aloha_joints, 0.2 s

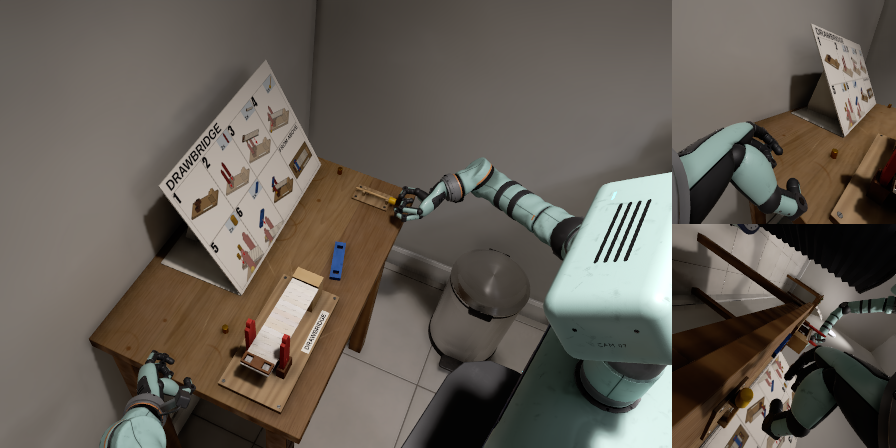R joints 12 45 4 56 -81 89 -31, 481 -440 845, 93 27 -25, -28 96 -4, 18, tips 14 18 90, 14 61 92, 5 37 62. L joints 32 32 -20 73 97 -56 21, 560 156 860, -12 -73 -67, -99 17 -1, 22, tips 13 -15 91, 13 -63 92, 5 -37 62. Torso joints 290. Base. Camera 145 404 1842, 31 -55 -78, -81 -58 8
[0.554, 0.558, -0.354, 1.276, 1.692, -0.976, 0.367, 0.28, 0.013, -0.015, 0.091, 0.013, -0.063, 0.092, 0.005, -0.037, 0.062, 0.211, 0.778, 0.075, 0.970, -1.408, 1.559, -0.548, 0.22, 0.014, 0.018, 0.090, 0.014, 0.061, 0.092, 0.005, 0.037, 0.062, 0.290, 0.000, 0.000, 0.000]

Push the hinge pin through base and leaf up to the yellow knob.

[0.554, 0.558, -0.354, 1.276, 1.692, -0.976, 0.367, 0.28, 0.013, -0.015, 0.091, 0.014, -0.064, 0.091, 0.005, -0.037, 0.062, 0.274, 0.825, 0.021, 0.925, -1.458, 1.524, -0.367, 0.22, 0.014, 0.018, 0.090, 0.013, 0.061, 0.092, 0.005, 0.037, 0.062, 0.290, 0.000, 0.000, 0.000]
